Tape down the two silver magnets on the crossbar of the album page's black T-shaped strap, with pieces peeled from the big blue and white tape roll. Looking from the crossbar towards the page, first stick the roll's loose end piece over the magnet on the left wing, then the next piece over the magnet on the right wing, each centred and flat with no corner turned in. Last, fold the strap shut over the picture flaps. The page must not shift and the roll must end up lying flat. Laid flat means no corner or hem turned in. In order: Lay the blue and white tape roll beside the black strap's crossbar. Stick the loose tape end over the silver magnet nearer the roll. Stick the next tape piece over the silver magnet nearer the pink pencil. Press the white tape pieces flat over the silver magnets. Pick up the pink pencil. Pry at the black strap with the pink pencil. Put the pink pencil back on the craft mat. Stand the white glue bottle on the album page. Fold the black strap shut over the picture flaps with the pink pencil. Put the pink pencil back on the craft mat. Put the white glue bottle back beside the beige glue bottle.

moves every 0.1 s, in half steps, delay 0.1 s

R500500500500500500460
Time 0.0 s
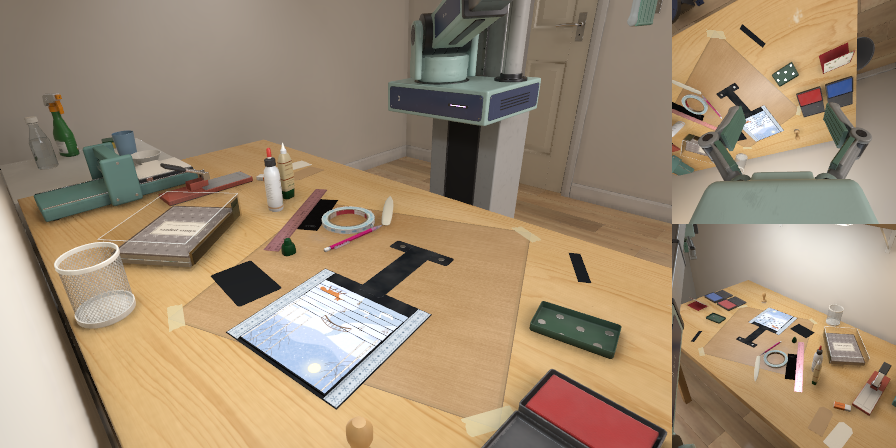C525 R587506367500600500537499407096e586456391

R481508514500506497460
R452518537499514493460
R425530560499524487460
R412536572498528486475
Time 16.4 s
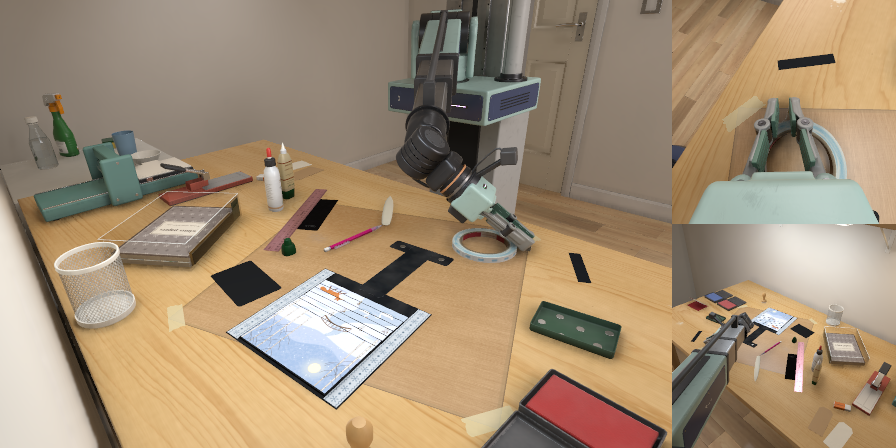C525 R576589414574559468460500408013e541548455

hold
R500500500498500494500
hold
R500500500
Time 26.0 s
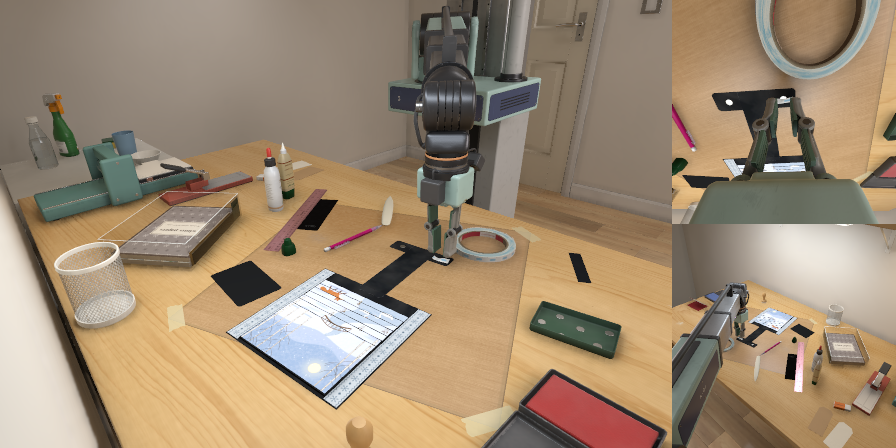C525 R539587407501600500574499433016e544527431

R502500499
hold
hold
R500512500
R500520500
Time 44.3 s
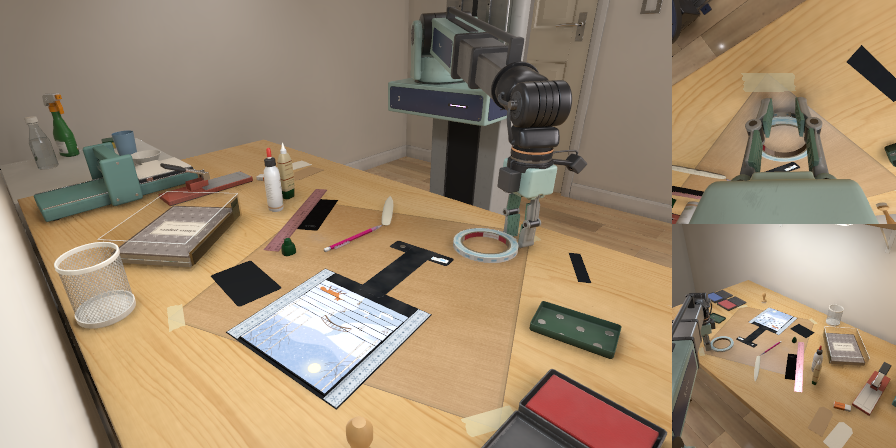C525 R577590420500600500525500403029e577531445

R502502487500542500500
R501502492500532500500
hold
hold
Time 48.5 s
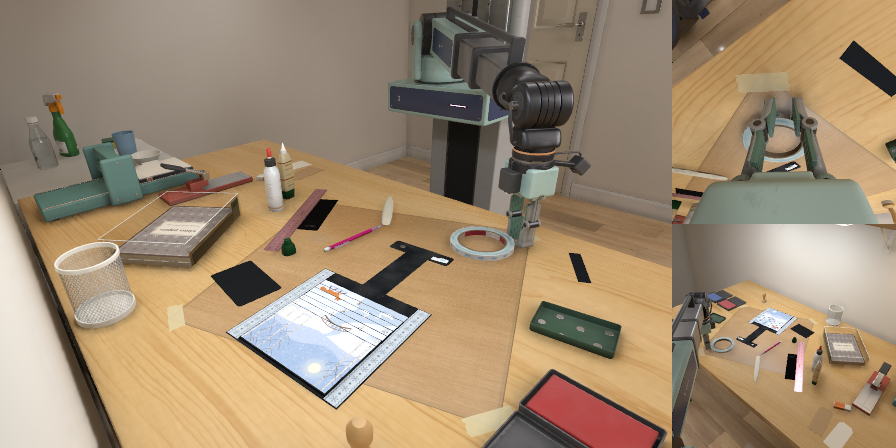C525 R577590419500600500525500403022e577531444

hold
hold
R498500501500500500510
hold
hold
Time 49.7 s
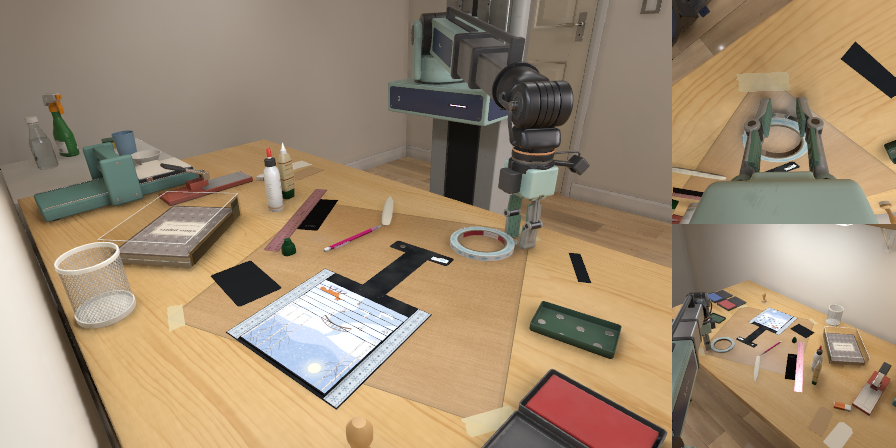C525 R577590419500600500526500403032e577531444

R508500503
hold
hold
hold
R500486500
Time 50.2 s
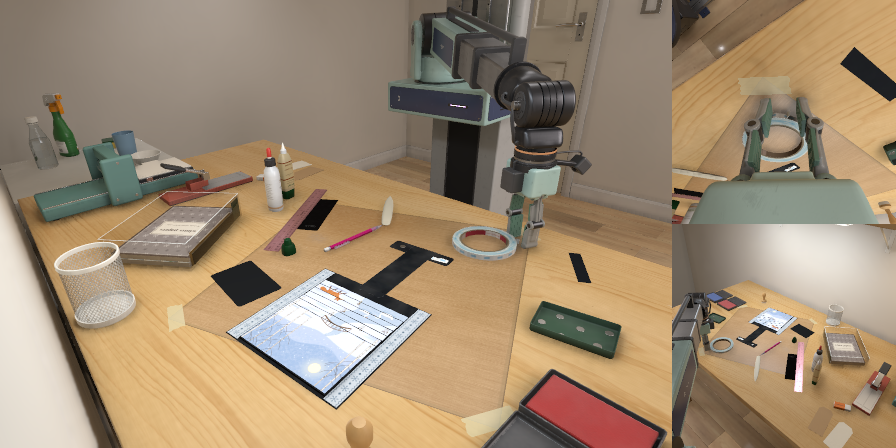C525 R578590419500600500526500403032e578531444

R500474500
R500474500
R500484500
hold
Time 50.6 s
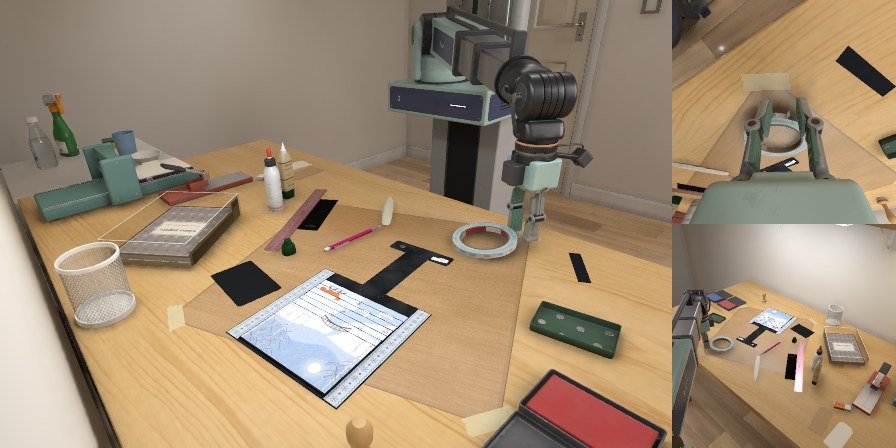C525 R578587419500600500526500403032e578528444

hold
hold
R503502500498504513500
R503506500494508527500
R503510500492512536500
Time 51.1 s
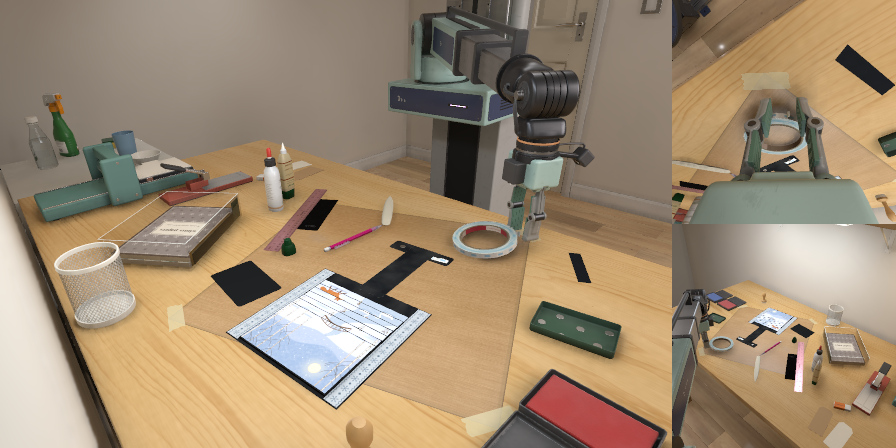C525 R578587419497600499525500403032e579527444

R503512500492512542500
R503512497492512542500
R504510499493510541500
R507506502494508529500
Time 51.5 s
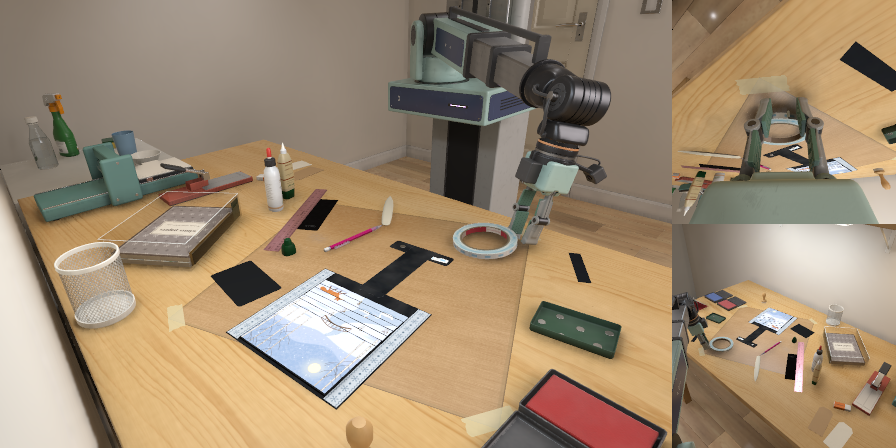C525 R579589419474596495518500402032e590530446

R512504505
hold
hold
hold
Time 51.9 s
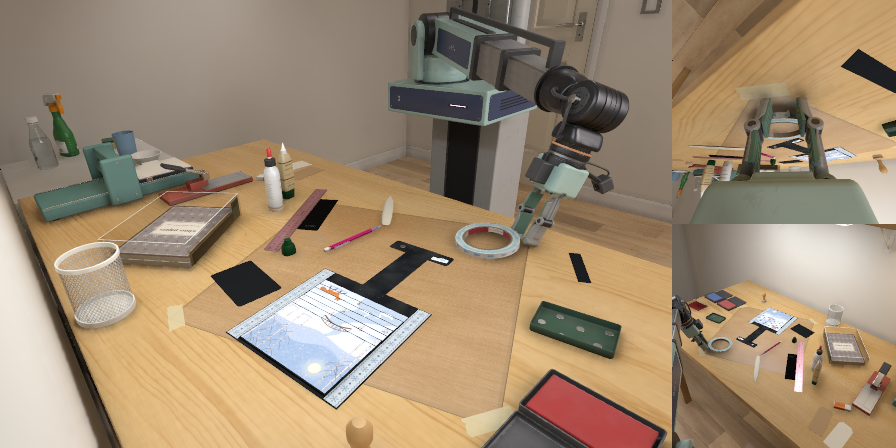C525 R580590420464593494515500401032e597533447

R501500502
hold
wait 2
R499500498502500487500
R497498500505500472500
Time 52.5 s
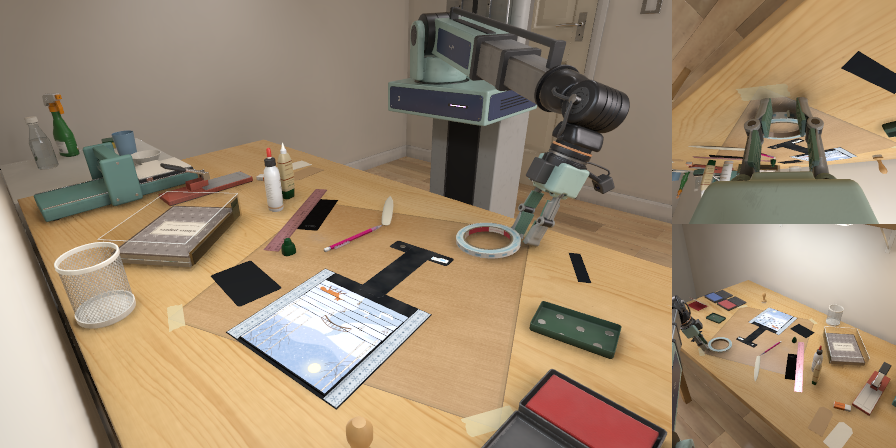C525 R580590420464593494515500401032e597533448

R496500498507500462500
R496502498507500459500
R496504498506500458500
R496504498505500461500
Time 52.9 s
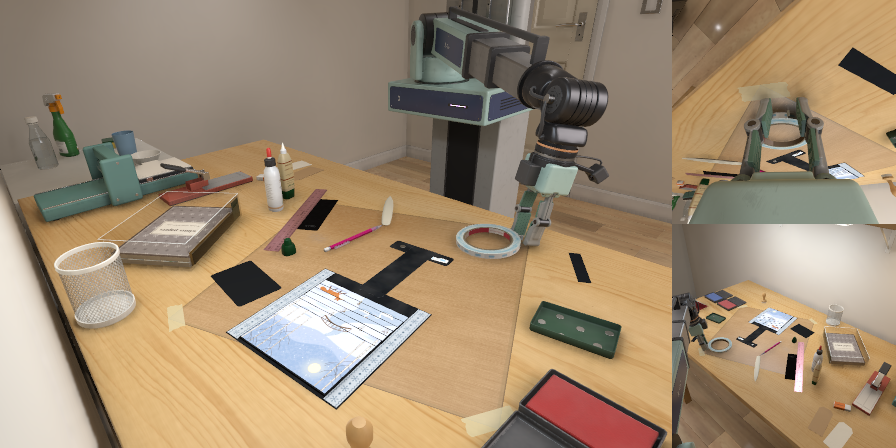C525 R580590420484599498515500401032e589531446

R497502500503500470500
hold
hold
hold
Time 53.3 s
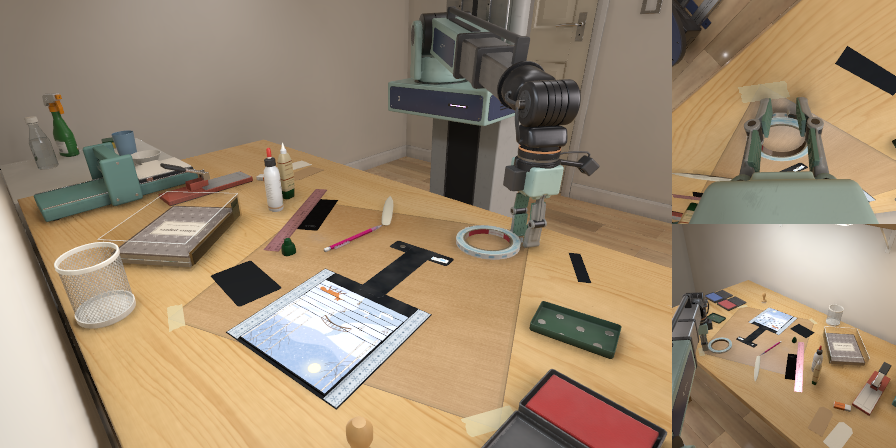C525 R579590420499600500515500401032e580530445

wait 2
R500502500
hold
R500504500
hold
R500504500
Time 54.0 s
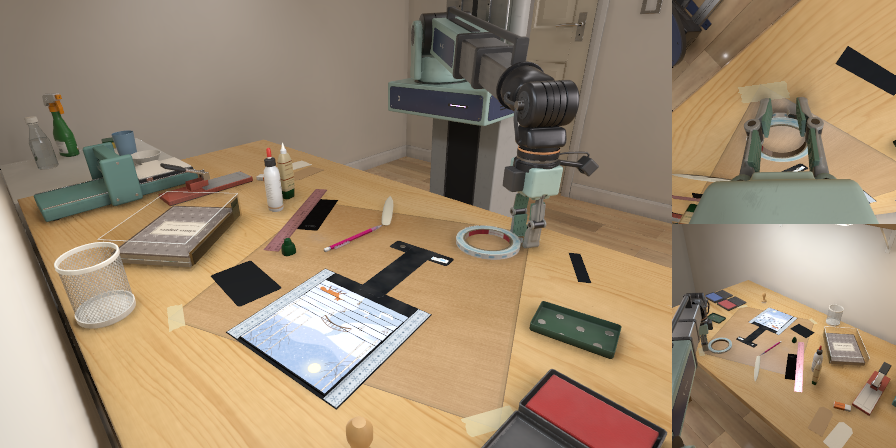C525 R579591420500600500515500401032e579531445

hold
R500500500
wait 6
R501502502
R504502502
R505502503
R508500503
R508498503
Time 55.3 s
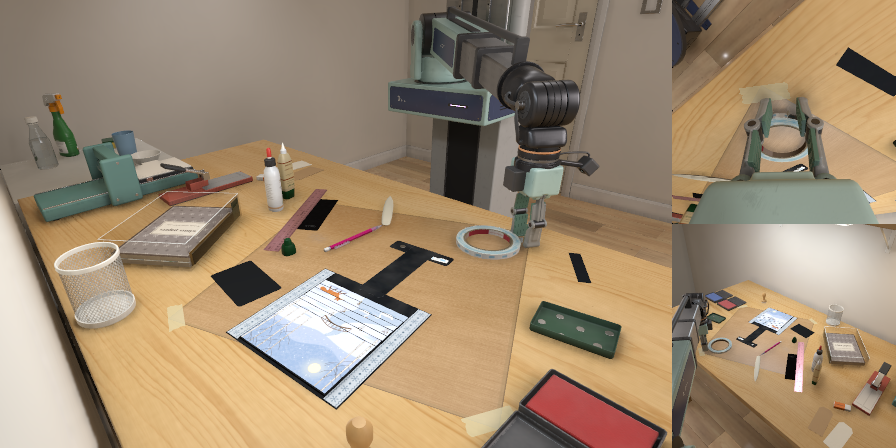C525 R580591420500600500515500401032e580531445

hold
hold
hold
hold
R500502500502500496500
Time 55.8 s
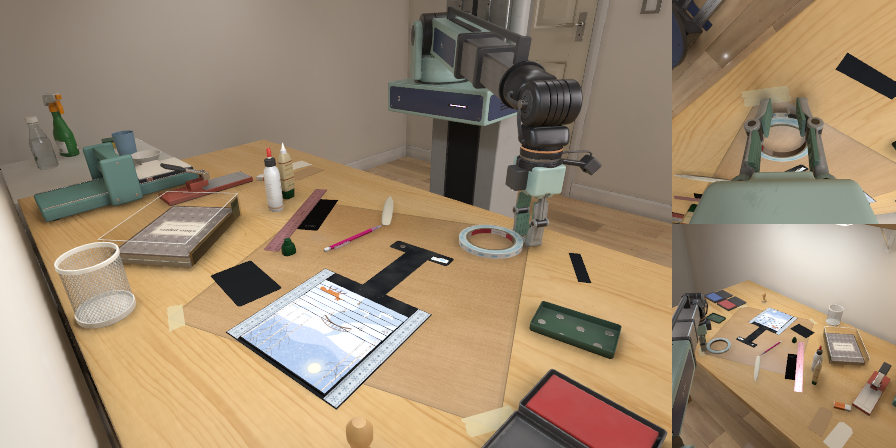C525 R581590420500600500515500401032e580530445

R497502500504500486500
R496500498505500472500
R493498498505500463500
R493498498505500461500
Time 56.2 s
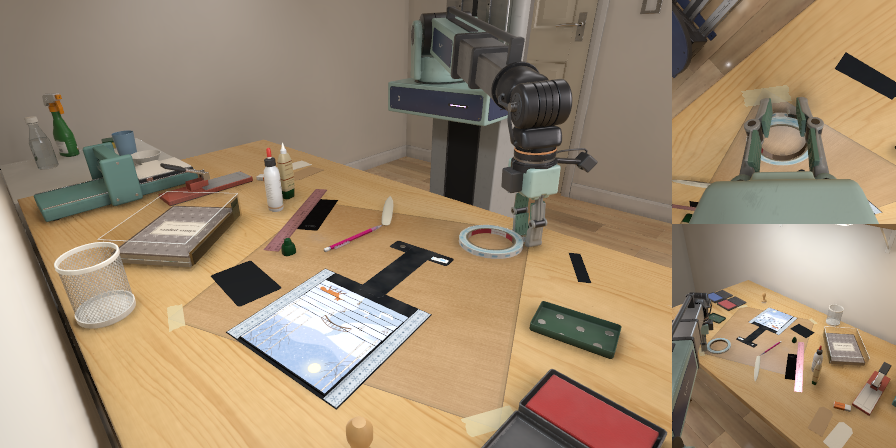C525 R580590420509600502515500401032e577531444

R493498498507500459500
R494498500507500459500
R494498500507500457500
R494498500507500459500
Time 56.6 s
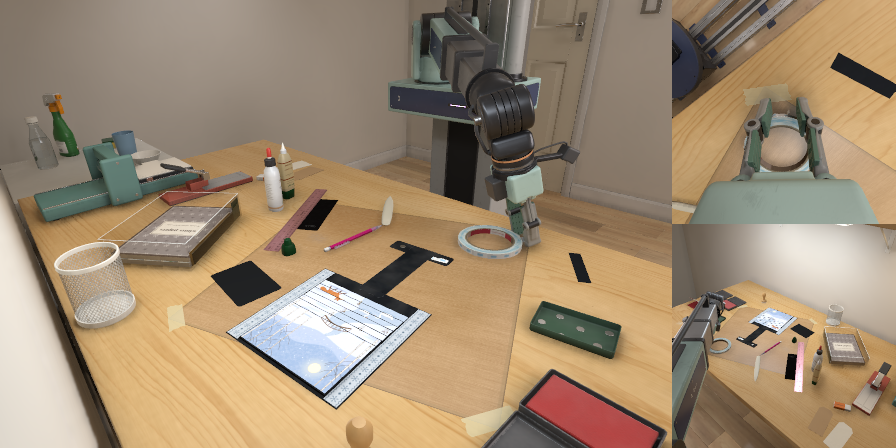C525 R579590420532595505515500401032e565532442

R494500500503500470500
hold
R499500498
hold
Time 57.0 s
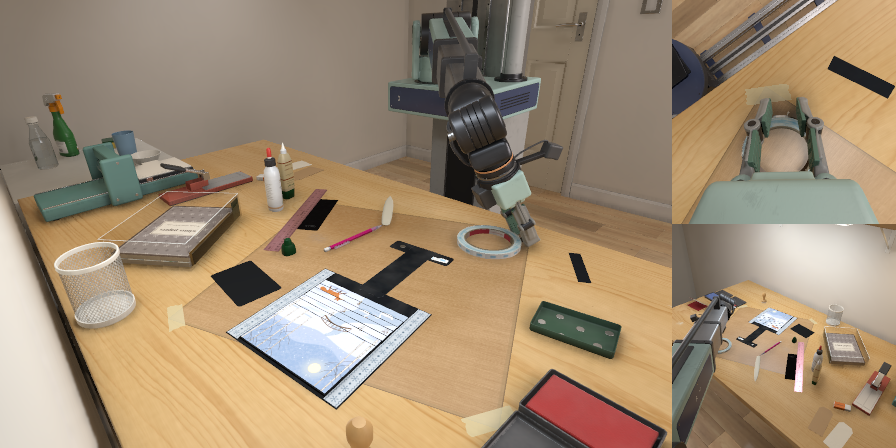C525 R579590420546588507515500401032e556536440

hold
hold
R504500502501500504500
R508500503499500511500
R512500505499500523500
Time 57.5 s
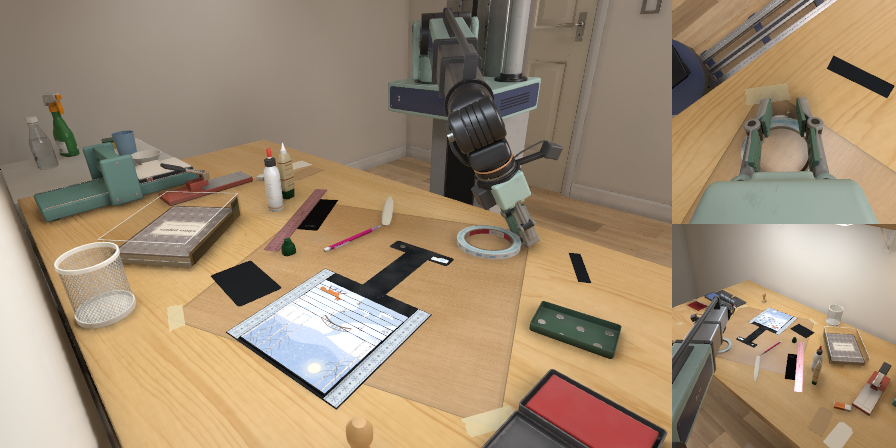C525 R579590420546588507515500401032e556536440

R514500504495500534500
R513500502493500543500
R510502502493500546500
R507504502493500546500
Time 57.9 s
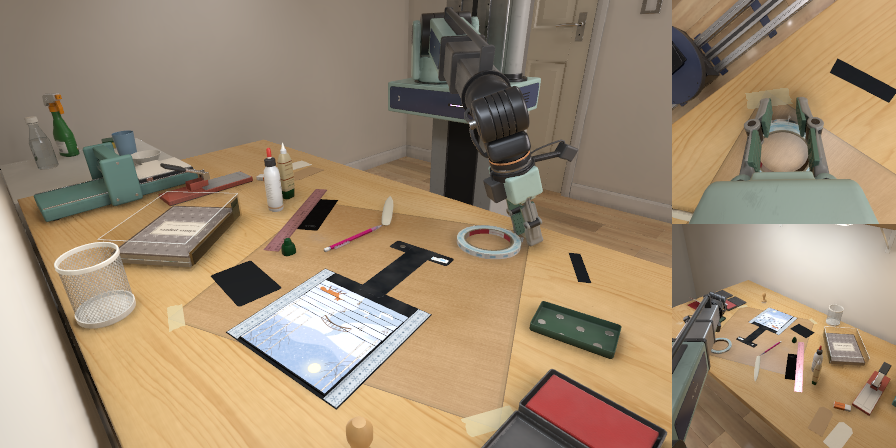C525 R581590421531595505515501401032e565532442

R504504502493500543500
R503502500495500537500
R502500499495500525500
R502500499498500515500
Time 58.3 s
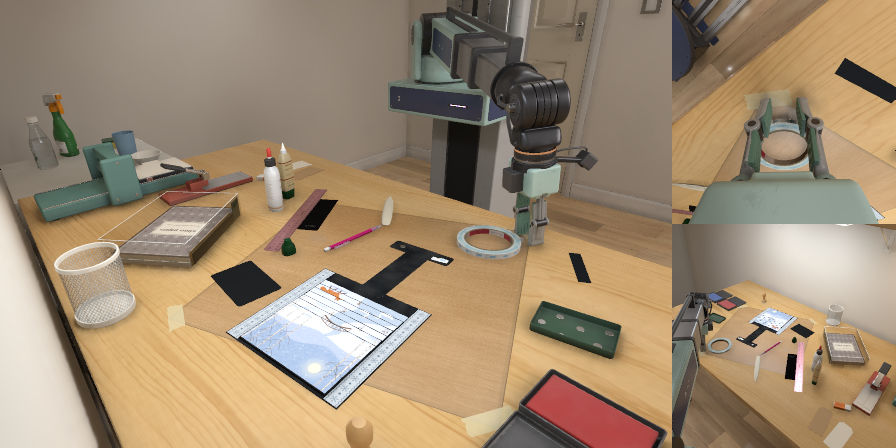C525 R582590421507600502515500401032e578530445

R500500500
hold
hold
hold
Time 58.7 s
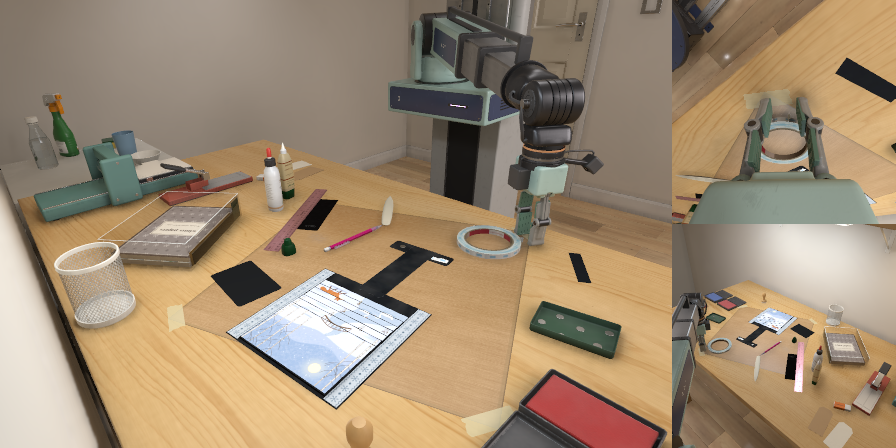C525 R582590421500600500515500401032e581530445

R499500496500514500483
R499500490500528500500
R499502487500538500500
R498502486500542500500
R498502486500544500500
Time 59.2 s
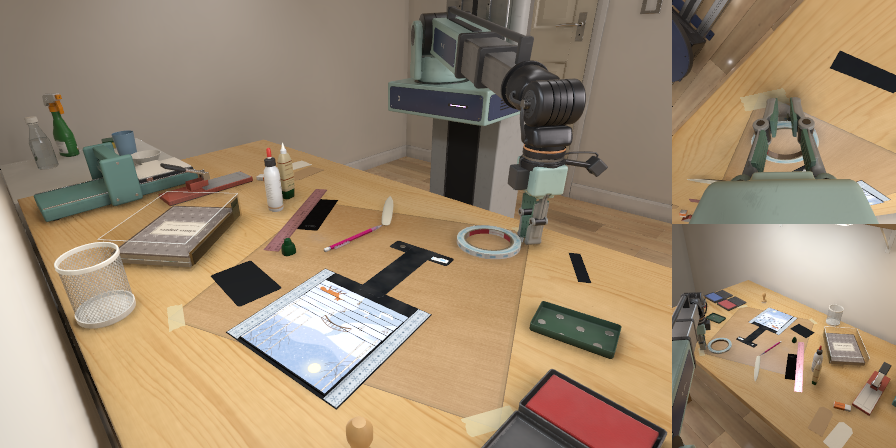C525 R582590420500600500503500400014e581530444

R498500489500542500500
R499500490500530500500
R499500496
hold
